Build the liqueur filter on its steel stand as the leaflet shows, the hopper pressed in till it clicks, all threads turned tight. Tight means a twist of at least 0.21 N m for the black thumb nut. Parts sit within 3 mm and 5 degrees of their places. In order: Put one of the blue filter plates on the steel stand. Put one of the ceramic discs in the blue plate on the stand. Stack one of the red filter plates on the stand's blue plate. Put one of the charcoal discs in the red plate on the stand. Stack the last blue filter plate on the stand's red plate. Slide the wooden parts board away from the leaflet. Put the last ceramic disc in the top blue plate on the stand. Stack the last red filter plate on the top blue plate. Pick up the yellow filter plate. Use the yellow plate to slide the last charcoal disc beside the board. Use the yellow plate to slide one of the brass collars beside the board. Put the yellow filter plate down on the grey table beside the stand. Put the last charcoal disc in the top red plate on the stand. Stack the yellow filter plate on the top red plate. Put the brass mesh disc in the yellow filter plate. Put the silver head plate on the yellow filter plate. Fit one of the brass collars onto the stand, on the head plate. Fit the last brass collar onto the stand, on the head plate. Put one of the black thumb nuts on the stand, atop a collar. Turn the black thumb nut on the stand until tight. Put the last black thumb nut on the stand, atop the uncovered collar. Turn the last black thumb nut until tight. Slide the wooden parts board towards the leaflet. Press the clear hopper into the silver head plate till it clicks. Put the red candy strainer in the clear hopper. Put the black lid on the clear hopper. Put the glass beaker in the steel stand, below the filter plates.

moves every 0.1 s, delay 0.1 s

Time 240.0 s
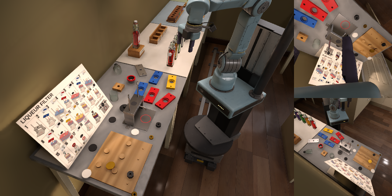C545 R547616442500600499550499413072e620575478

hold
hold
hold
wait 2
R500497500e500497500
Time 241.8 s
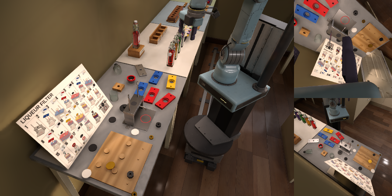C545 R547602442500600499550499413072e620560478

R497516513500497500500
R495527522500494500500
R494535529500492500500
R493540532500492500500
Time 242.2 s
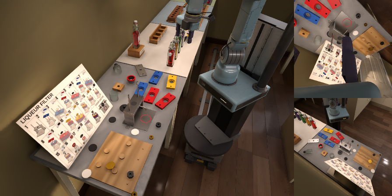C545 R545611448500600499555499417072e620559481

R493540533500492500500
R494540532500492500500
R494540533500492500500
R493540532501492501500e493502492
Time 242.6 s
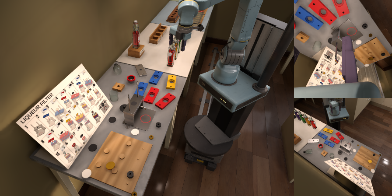C545 R543626461501600499564499423072e618558486

R493540532501492501500
R494539532500492500500
R493540533500492500500
R493540532501492500500
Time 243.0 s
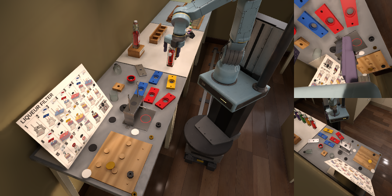C545 R539646477501600499574499432072e613560482

R493539531501492500500
R493539532500493501500
R494540532500493501500e467512492
R494540532500492500500e463514495
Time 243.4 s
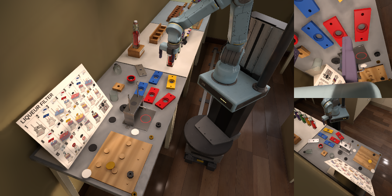C545 R536664491500600500581500441072e601563477

R493540532500492500500e460516502
R493539532500492500500e460516508
R494539532500492500500e459517513
R493540532500492501500e459519518
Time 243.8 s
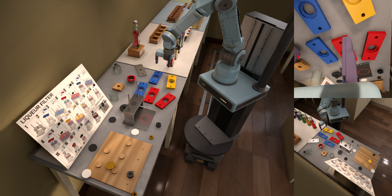C545 R533681504501600500588499452072e584570477

R494539532500492501500
R496530524500494500500
R497519516500496500500
R498510507
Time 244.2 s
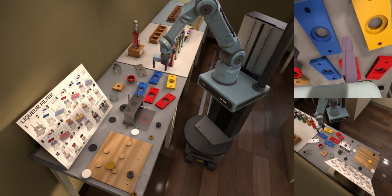C545 R530696516501600500592499461072e568579486

R499503503
hold
R500499500
R499501499500500500495
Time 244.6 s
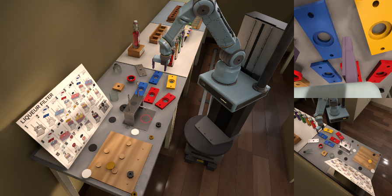C545 R530698518500600500593499462072e565580488

R493507495
R487514492
R485523491500499501500
R487529491
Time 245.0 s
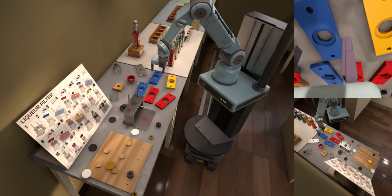C545 R527701516501600500593499462067e562583487

R492527495
R496519498
R500509500
R500502500500500500500
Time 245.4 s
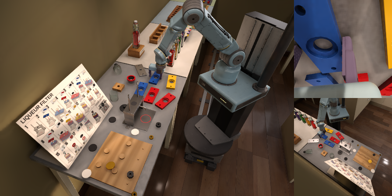C545 R523712513500600500593500463067e554590488

hold
R500500500500500500482
hold
hold
hold
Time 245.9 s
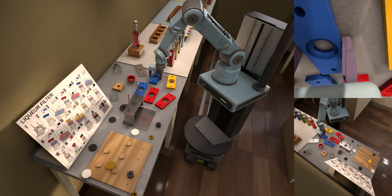C545 R523712513500600500593500463061e554590488

hold
hold
R500498500
R498490498500500500490
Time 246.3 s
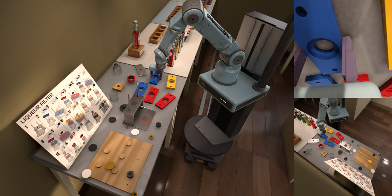C545 R523712513500600500593500463055e554590488

R494481495e511492485
R482472488
R470468479
R464468474
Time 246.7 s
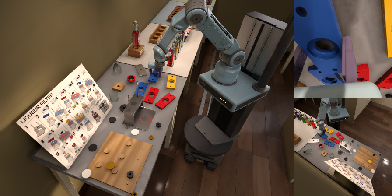C545 R520705511500600499593500463055e558588483

R463471473
R463473472
R463473469e500507480
R467473465
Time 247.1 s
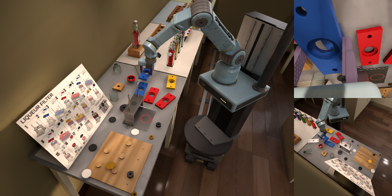C545 R504692499500600500593500463055e561588474

R471473462501499500500
R476474462
R479473459
R482473457
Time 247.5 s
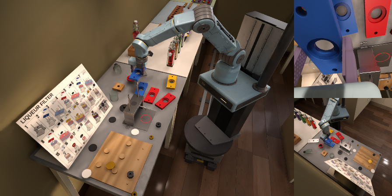C545 R492680483500600501593500464055e562591466

R484473455
R486474456e502509485
R487474455e500511485
R489474454e499511487
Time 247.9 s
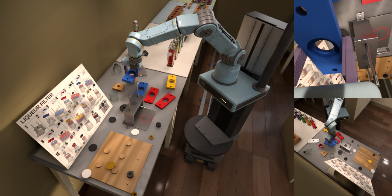C545 R485668463500600500593500464055e563594460

R490475455
R493480465
R496487476
R498493487
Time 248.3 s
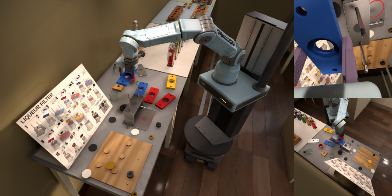C545 R481658445501600501593500464055e561599456

hold
hold
hold
R500500500500500501500
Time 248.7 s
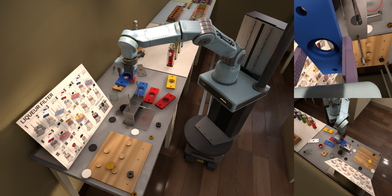C545 R481656442501600500593500464055e561600455

hold
R503499497
R506500490
R512500479
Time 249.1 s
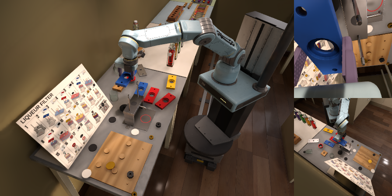C545 R481656441500600500593500464055e561599455

R519501469
R520504468499499500500
R513508478
R506511490
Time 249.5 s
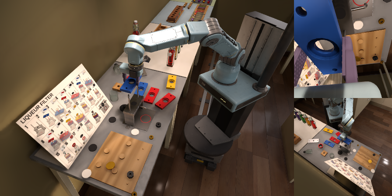C545 R488657430500600500593500465055e567598449

R502510497e503504493
R501506499e502504495
hold
hold
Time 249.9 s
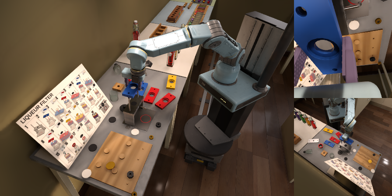C545 R490661427500600499594500465055e568599447

hold
R500500500
R500505500
R500515500
